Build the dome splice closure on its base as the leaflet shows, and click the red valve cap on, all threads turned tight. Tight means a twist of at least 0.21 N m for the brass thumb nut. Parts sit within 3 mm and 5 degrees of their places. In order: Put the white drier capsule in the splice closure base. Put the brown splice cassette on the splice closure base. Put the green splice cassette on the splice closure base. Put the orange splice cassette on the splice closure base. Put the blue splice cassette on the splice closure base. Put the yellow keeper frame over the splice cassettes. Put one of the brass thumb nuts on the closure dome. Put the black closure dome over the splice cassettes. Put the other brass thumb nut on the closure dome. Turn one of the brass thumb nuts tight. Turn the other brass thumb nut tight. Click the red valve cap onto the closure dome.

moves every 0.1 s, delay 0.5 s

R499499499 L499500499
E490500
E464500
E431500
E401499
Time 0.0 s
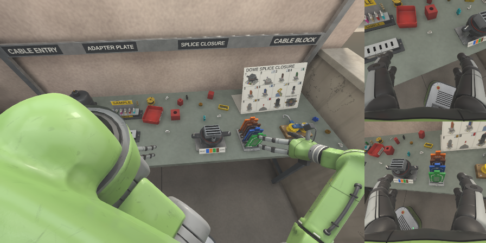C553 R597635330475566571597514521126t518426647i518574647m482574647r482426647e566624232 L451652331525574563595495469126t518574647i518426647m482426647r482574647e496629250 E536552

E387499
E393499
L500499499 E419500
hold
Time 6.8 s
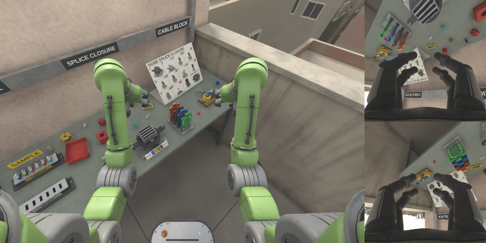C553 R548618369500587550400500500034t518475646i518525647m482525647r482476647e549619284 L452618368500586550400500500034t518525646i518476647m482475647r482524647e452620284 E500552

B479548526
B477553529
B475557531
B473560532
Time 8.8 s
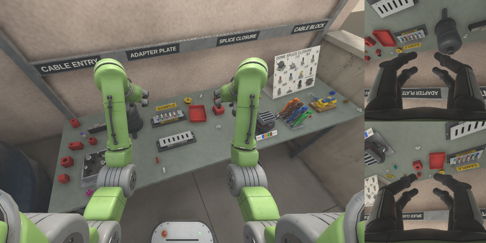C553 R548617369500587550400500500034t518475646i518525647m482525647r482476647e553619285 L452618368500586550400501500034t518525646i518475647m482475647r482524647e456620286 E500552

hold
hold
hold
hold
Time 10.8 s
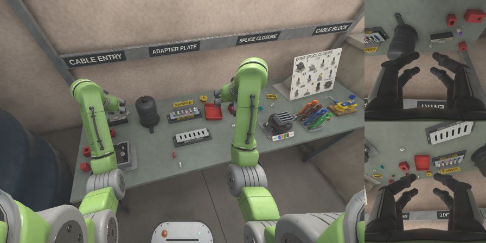C553 R548617369500587550400500500034t518475646i518525647m482525647r482476647e549619285 L419638374495585552401501489027t518522647i518479646m482479646r482521646e441629282 E500552

L458525507501496501500
L459525507501495501500
L466521505501496501500
L475514504501497501500
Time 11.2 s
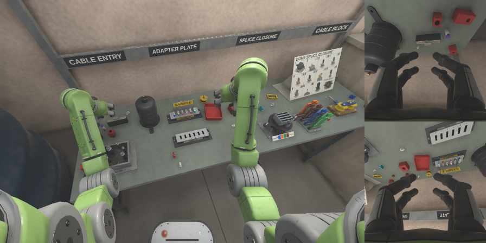C553 R548618369500587550400500500034t518475646i518525647m482525647r482476647e549619284 L401649378491585552402501483028t518522647i518478647m482478647r482522647e435630282 E500552

L487507502
L497501500501499500500
hold
L502498499
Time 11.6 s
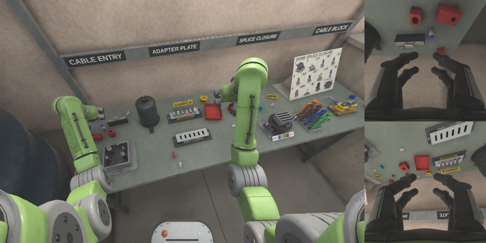C553 R548617369500587550400500500034t518475646i518525647m482525647r482476647e550619284 L383660381488585552403500477028t518522647i518478647m482478647r482522647e428629284 E500552

hold
hold
L502499500
hold
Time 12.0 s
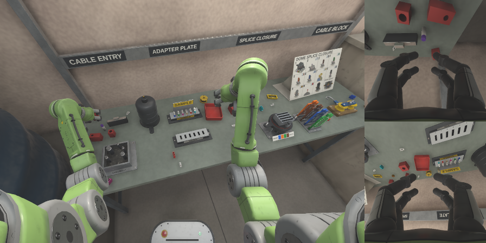C553 R548617368500587550400500500034t518475646i518525647m482525647r482476647e550619284 L378663382487584553403501475028t518522647i518478647m482478647r482522647e425628285 E500552

L502498500
L502498499
hold
hold
L500509504
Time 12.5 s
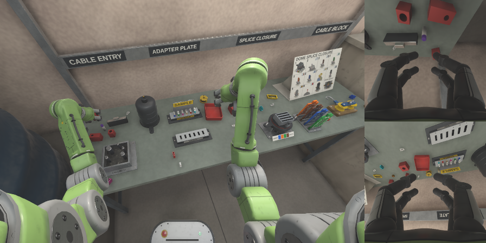C553 R548618369500587550400500500034t518475646i518525647m482525647r482476647e550619284 L378663382487584553403501475028t518522647i518478647m482478647r482522647e426628285 E500552

L499521509
L498532514
L497538516
L498533511
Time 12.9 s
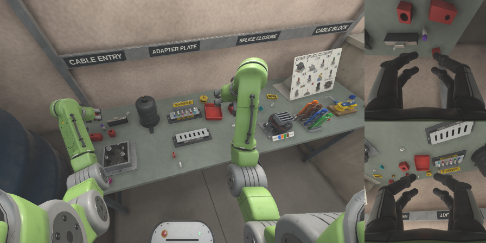C553 R548617369500587550400500500034t518475646i518525647m482525647r482476647e550619284 L379663382487584553403500475028t518522647i518478647m482478647r482522647e426628285 E500552

L500524504
L501515500
L501509499
L501504498
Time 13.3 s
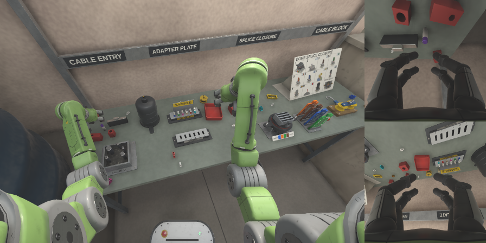C553 R548617369500587550400500500034t518475646i518525647m482525647r482476647e549619285 L378671387487584553403501475028t518522647i518478647m482478647r482522647e425627287 E500552

hold
hold
hold
L501500499t500495500i500505500m500505500r500495500
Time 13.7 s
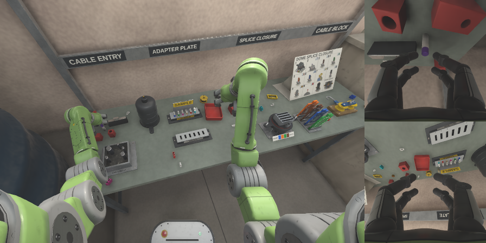C553 R548618368500587550400500500034t518475646i518525647m482525647r482476647e550619284 L377683390487584553403501475028t518522647i518478647m482478647r482522647e424626289 E500552

L501501498
Lt500495500i500505500m500505500r500495500
Lt500495500i500505500m500505500r500495500
Lt500495500i500505500m500505500r500495500
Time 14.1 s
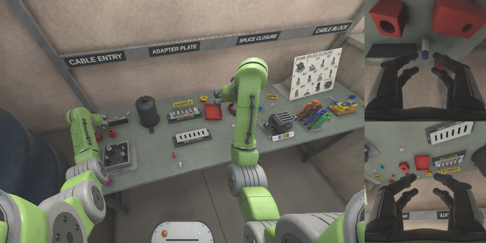C553 R548618369500587550400500500034t518475646i518525647m482525647r482476647e550619284 L377684390487584553403501475028t518522647i518478647m482478647r482522647e424626289 E500552

Lt500495500i500505500m500505500r500495500
Lt500495500i500505500m500505500r500495500
Lt500500499i500500499m500505500r500495500
Lt500501499i500500499m500505500r500495500
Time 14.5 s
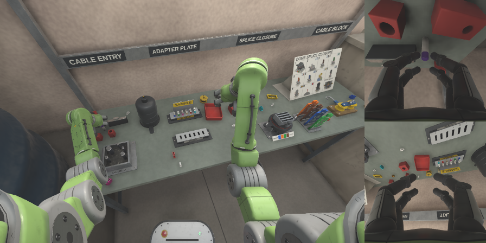C553 R548617368500587550400500500034t518475646i518525647m482525647r482476647e550619284 L377685389487584553403501475018t518517647i518483647m482483647r482517647e424626289 E500552

Lm500505500r500495500
Lm500505500r500495500
Lt500495498i500508497m500507496r500493496
Lt500484493i500522490m500520488r500480488
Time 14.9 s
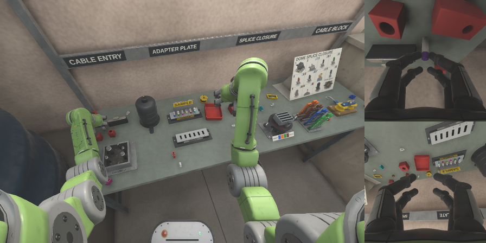C553 R548617369500587550400500500034t518475646i518525647m482525647r482476647e550619284 L377684389487584553403500475012t518513647i518485648m482488647r482512647e424626289 E500552

Lt500476488i500533481m500531479r500469479
L501496499t500475487i500534480m500532478r500468478
L501492499i500534480
L502479498
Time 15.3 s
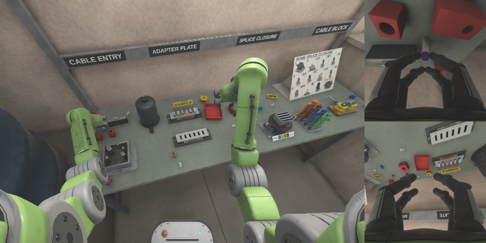C553 R548617368500587550400500500034t518475646i518525647m482525647r482476647e550619284 L377685389487584553403501475014t518515646i518485647m482493647r482507647e424626289 E500552

L506467497500501500500
L518460496500502500500
L532461494500503500500
L540462493500504500500
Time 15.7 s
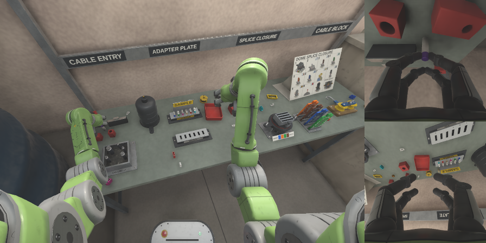C553 R548617368500587550400500500034t518475646i518525647m482525647r482476647e550619284 L377684389487584553403500475008t518511646i518487646m482495645r482505645e424626289 E500552

L543463493500504500500
L543464493500504500500e515504497
L543464493499504499500e513502500
L543464493499505499500e513499502
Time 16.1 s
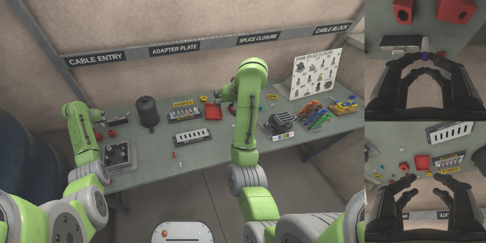C553 R548617368500587550400500500034t518475646i518525647m482525647r482476647e550619284 L382671388487584553403500476008t518511646i518487646m482495645r482505645e426627288 E500552

L542463493500505500500e513496504
L542463492500504500500e513495505
L543464492500504499500
L543464493499505499500
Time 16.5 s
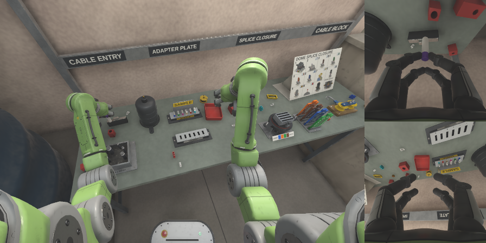C553 R548617369500587550400500500034t518475646i518525647m482525647r482476647e549619285 L399655386490583554402500481008t518511646i518487646m482495645r482505645e433629285 E500552

L543464493499505500500
L543463493500504500500
L543463492500504499500
L543463492499505499500
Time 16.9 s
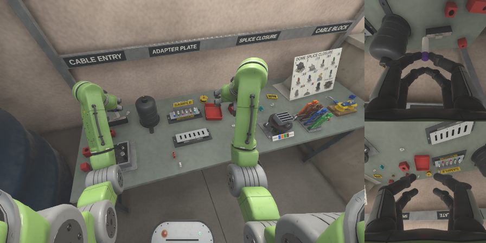C553 R548618369500587550400500500034t518475646i518525647m482525647r482476647e549619284 L417640383493583555401500487008t518511646i518487646m482495645r482505645e439629285 E500552

L541465493499505500500
L535470494
L526477495500502499500
L514487496500502499500
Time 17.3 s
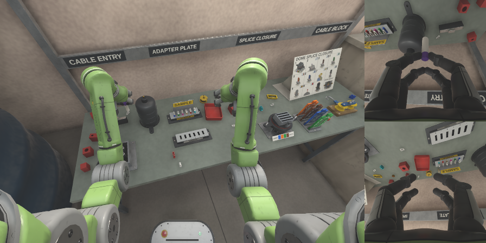C553 R548618369500587550400500500034t518475646i518525647m482525647r482476647e549619284 L435625380496583555400500493008t518511645i518487646m482495645r482505645e444625288 E500552

hold
L500499499
hold
hold
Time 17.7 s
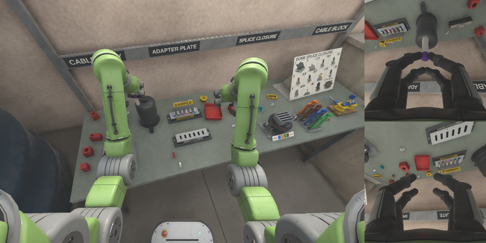C553 R548618369500587550400500500034t518475646i518525647m482525647r482476647e549619284 L450612378499584555400500498008t518511645i518487646m482495645r482505645e451617291 E500552

hold
L500499498
L499500498
L499500498
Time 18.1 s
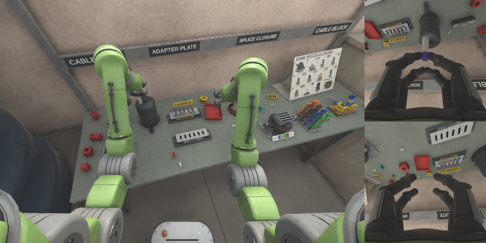C553 R548618369500587550400500500034t518475646i518525647m482525647r482476647e549619284 L453610377500584555400500500008t518511645i518487646m482495645r482505645e452615292 E500552

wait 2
B500498500
B500495501
B500490502
B500485503
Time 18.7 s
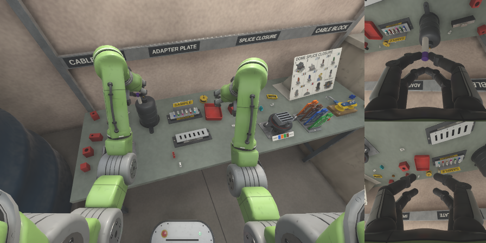C553 R548618369500587550400500500034t518475646i518525647m482525647r482476647e549619284 L452610377500584555400500500008t518511645i518487646m482495645r482505645e452616292 E500552

B500479503
B500474504
B500468505
B499464506
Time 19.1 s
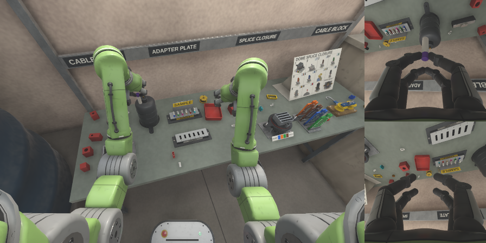C553 R548617369500587550400500500034t518475646i518525647m482525647r482476647e550619284 L452610377500584555400501500008t518511645i518487646m482495645r482505645e452615292 E500552

B499460507
B500456508
B500451509
B500448509
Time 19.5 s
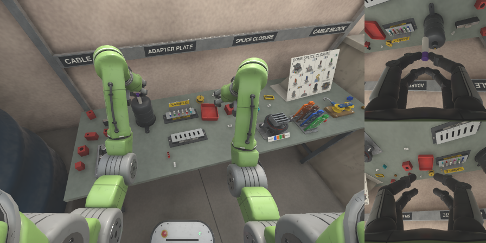C553 R548617369500587550400500500034t518475646i518525647m482525647r482476647e549619284 L453610377500584555400501500008t518511645i518487646m482495645r482505645e451616292 E500552

B500444509
B500441510
B500438511
B500436511
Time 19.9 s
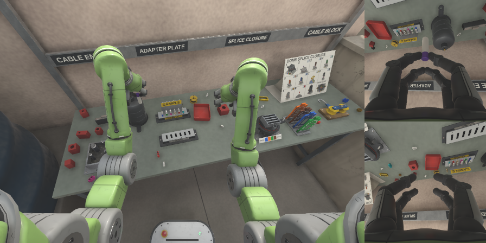C553 R548617369500587550400500500034t518475646i518525647m482525647r482476647e548619285 L452610377500584555400501500008t518511645i518487646m482495645r482505645e450616292 E500552

B499434511
B499433512
B500432512
B500430512
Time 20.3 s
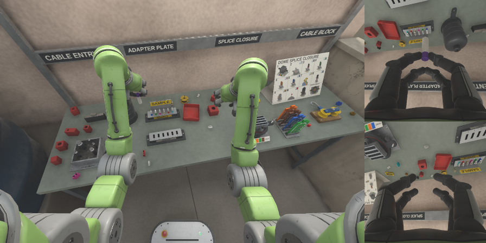C553 R548618369500587550400500500034t518475646i518525647m482525647r482476647e547619284 L452610377500584555400501500008t518511645i518487646m482495645r482505645e449615292 E500552

B500430512
B500430512
B500431512
B499432512
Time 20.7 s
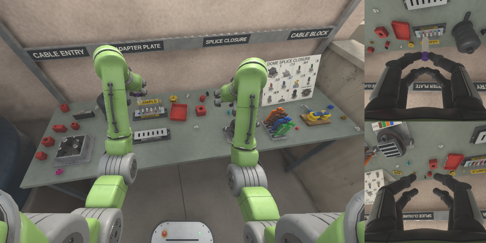C553 R548618369500587550400500500034t518475646i518525647m482525647r482476647e546619284 L452610377500584555400500500008t518511645i518487646m482495645r482505645e449616292 E500552

B500434511
B500435511
B500437511
B499440510
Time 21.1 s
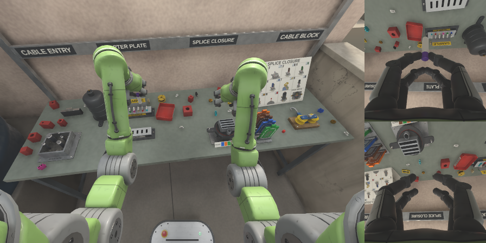C553 R548618369500587550400500500034t518475646i518525647m482525647r482476647e546619284 L452610377500584555400500500008t518511645i518487646m482495645r482505645e448616292 E500552

B500443509
B500446509
B500449509
B499454508
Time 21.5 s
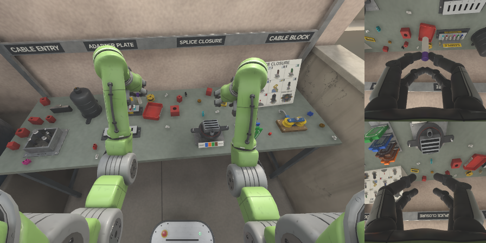C553 R548618369500587550400500500034t518475646i518525647m482525647r482476647e546619285 L452610377500584555400500500008t518511645i518487646m482495645r482505645e449616292 E500552

B500458507
B500462507
B500467506
B499472505
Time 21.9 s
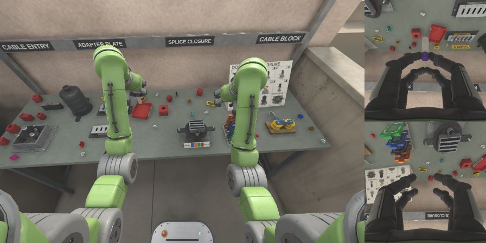C553 R548618369500587550400500500034t518475646i518525647m482525647r482476647e546619284 L452610377500584555400500500008t518511645i518487646m482495645r482505645e449616292 E500552

B500477504
B500482503
B500488502
B500493501
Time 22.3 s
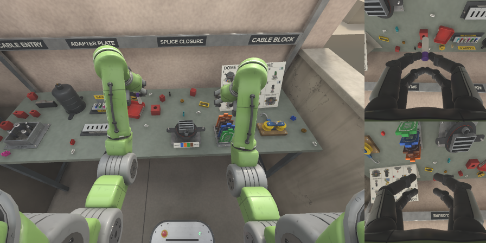C553 R548618369500587550400500500034t518475646i518525647m482525647r482476647e547619284 L452610377500584555400500500008t518511645i518487646m482495645r482505645e450616292 E500552

hold
hold
hold
hold
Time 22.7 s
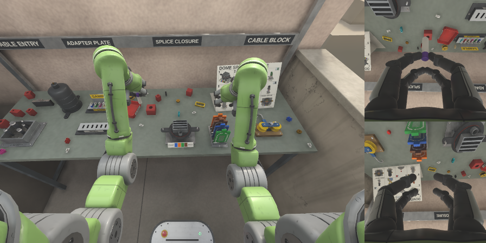C553 R547618369500587550400500500034t518475646i518525647m482525647r482476647e548619285 L452610377500584555400500500008t518511645i518487646m482495645r482505645e450616292 E500552

hold
hold
L510507497
L520517495
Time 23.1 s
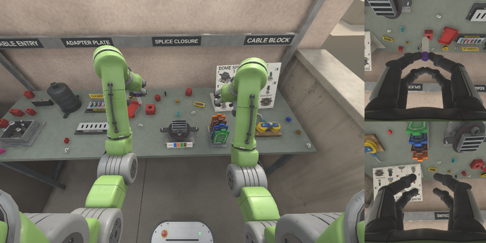C553 R548618369500587550400500500034t518475646i518525647m482525647r482476647e549619284 L452610377500584555400500500008t518511645i518487646m482495645r482505645e452616292 E500552

L531527493
L538533491499499500500
L541536490
L541536490
